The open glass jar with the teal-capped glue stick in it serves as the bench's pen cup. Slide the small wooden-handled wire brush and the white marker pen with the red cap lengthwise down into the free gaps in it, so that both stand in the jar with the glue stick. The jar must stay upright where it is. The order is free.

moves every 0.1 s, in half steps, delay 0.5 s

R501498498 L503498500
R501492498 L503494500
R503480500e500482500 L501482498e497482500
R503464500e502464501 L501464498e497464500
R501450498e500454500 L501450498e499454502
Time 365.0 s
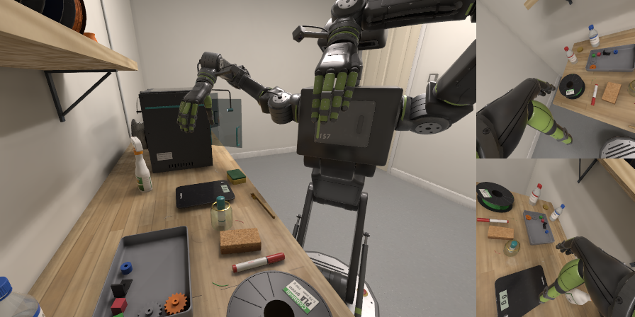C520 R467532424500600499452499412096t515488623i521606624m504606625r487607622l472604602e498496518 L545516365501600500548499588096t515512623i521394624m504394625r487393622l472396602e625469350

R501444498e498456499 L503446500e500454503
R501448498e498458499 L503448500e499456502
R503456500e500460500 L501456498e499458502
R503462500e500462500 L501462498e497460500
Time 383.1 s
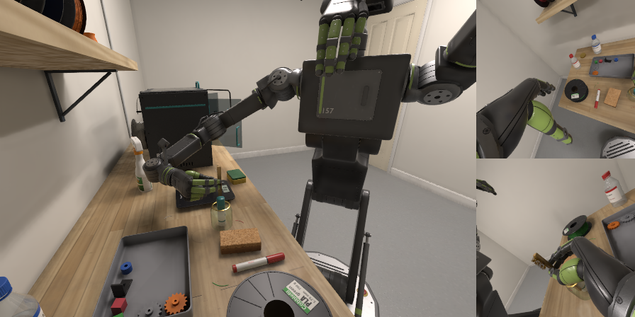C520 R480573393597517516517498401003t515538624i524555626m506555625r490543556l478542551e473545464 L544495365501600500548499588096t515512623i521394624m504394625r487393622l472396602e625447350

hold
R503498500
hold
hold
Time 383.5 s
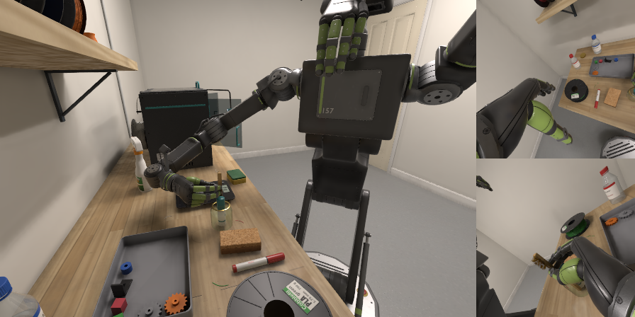C520 R480577393597517516517498401003t515538624i524555626m506555625r490543556l478542551e474546462 L545495365501600500548499588096t515512623i521394624m504394625r487393622l472396602e625447350

Lr500502500
Li501500500m501500500r500520501l501508504
Li502500500r501551487l503537506
Li502500500m502500500r502562457l507561486
Lr502541448l506553460
Lr502514463l504526456
Lr501501487l500503474
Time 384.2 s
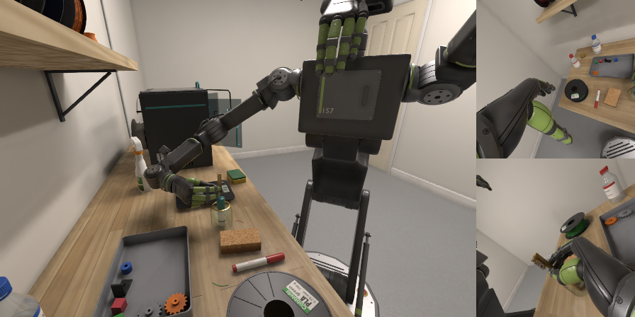C520 R480577393597517516517498401003t515538624i524555626m506555625r490543556l478542551e474546462 L544495365501600500548499588096t515512623i522395624m504394625r487407623l472401605e625447350

Ll500500492
Rt502516494i498491497m500492496 Lt500495501i500507501m500506500r500500496l500499495
Rt501506498i499497499m500497499 Lt500488501i500515501m500512500
Rt500499500i500501500m500501500 Lt500487501i501514501m500512500
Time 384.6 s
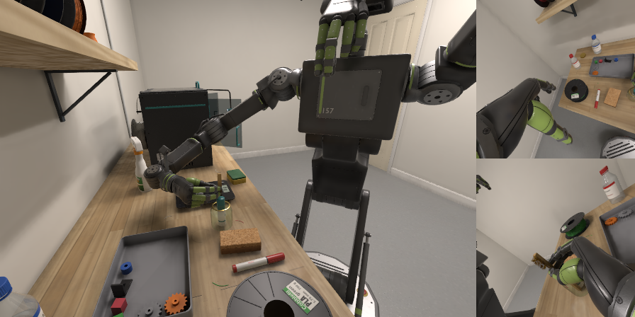C520 R480577393597517516517498401003t515538624i524555626m506555625r490543556l478542551e474546462 L545495365501600500548499588096t515512623i523394624m506394625r490460570l479462567e625447350

Rt500497500i500503500m499503500 Lt500487500i501511500m500512500
Rt500495500i500505500m500505500 Lt500488500i500511500m500512500
Rt500490500i500511500m500511500r500498503l500499504 Lt500487500i500511500m500512500
Rt500492500i500508500m500508500r500497504l500499503 Lt500487500i500511500m500512500
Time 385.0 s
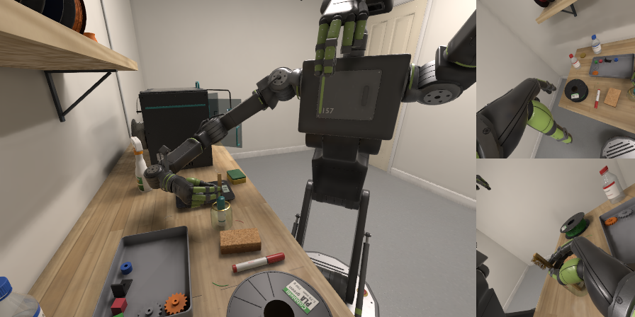C520 R480577393597517516517498401004t515537624i524556626m506556626r490543556l478542551e474546462 L544495365501600500548499588090t515507624i523403626m506400625r490460567l478461561e625447350

Rt500496500r500498506l501498505 Lt500489500i500512500m500512500
Rm500501500l500500503 Lt500491500i500506500m500510500
Rl500500503 Lt500498500i500505500m500505500
Rr500500502l500500503 Lt500497500m500503500
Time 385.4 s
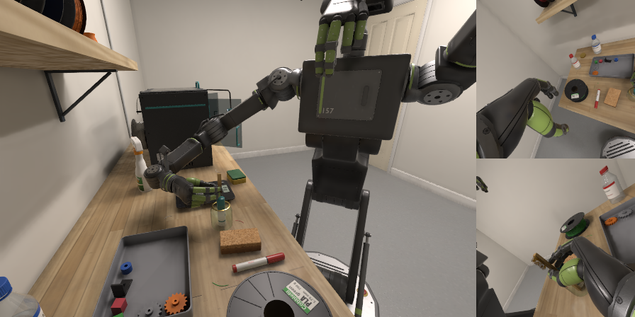C520 R480577393597517516517498401016t515531624i524562626m506562626r490543557l478541552e474546462 L544495365501600500548499588058t515490624i524418626m506416625r490460566l478461560e625447350

Rr500500502l500500502 Li500503499
Rr500500502 Lt500490498i499505498m500506498r500499498l501500498
Rr500500502l501500501 Lt500499500i500499500m500501500r500499500l501500500
Lm500499500r500500501
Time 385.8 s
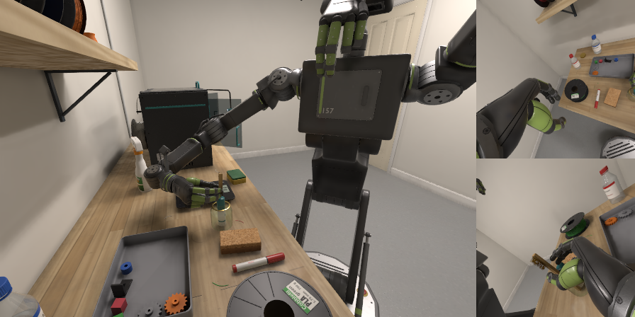C520 R480577393597517516517498401024t515527624i524567626m506567626r490540563l478540557e474546462 L544495365501600500548499588036t515479624i524429626m506428625r490460566l478461560e625447350

hold
R502496501l500499501 L504498501500498500500
R494496501 L503504500500490500500
R486494499 L500510500500480500500
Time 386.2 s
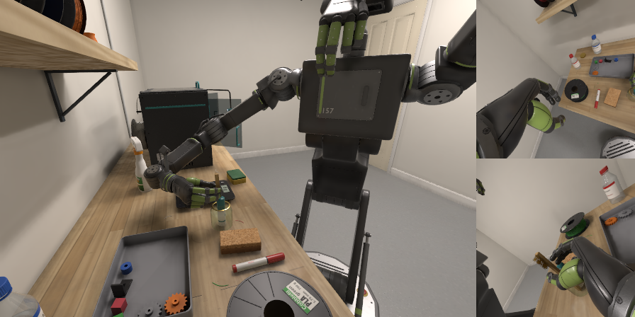C520 R480577393597517516517498401024t515527624i524567626m506567626r490540565l478540559e474546462 L544495365501600500548499588026t515473624i523432624m506432624r490459565l479460559e625447350

R468492499500500503500 L498520499500466500500
R452486501499502504500 L497528498502452501500
R444478505499508514500 L495536496502446501500
R446472512499512524500 L494540495503444500500
